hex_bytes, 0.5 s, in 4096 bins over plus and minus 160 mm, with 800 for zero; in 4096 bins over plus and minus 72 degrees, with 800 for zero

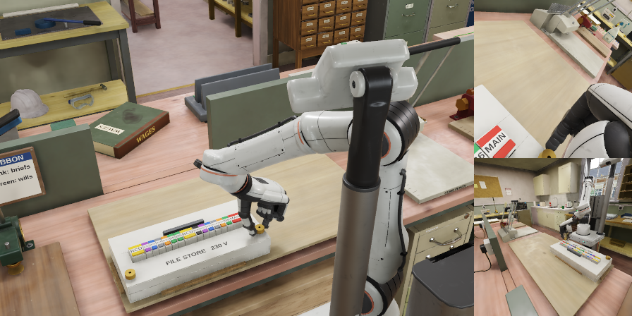R 37 902 1083, 0 100 0, 79 0 62, 12, tips 21 42 176, 22 87 179, 9 64 89, -14 61 79, -31 59 72. Base. Camera 1009, -1 53 85, 100 3 0

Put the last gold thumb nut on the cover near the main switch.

804800809800800800C8D7FD75A8017EF8D57F88027F38448077EA83C7F27F1828800800800
